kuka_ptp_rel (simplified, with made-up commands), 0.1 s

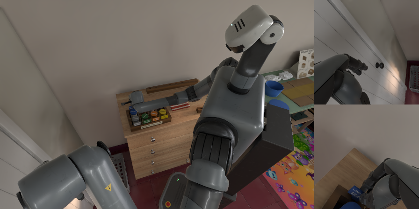R joints 26 18 -43 81 -11 -87 91, 610 -162 91, 6 -5 -100, 69 -72 7, 0, tips 17 38 123, 24 53 125, 6 54 124, -14 42 57. L joints -11 60 49 133 76 -101 17, 397 457 457, 0 0 -100, -100 0 0, 96, tips 17 13 122, 29 -106 123, 6 -107 125, -18 -107 121. Torso joints 927. Base. Camera 116 473 920, 30 -63 -72, -89 -45 2

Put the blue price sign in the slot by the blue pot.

R: PTP_REL {A1 0.25, A2 -0.31, A3 0.42, A4 -0.51, A5 0.61, A6 -0.30, A7 -0.18}
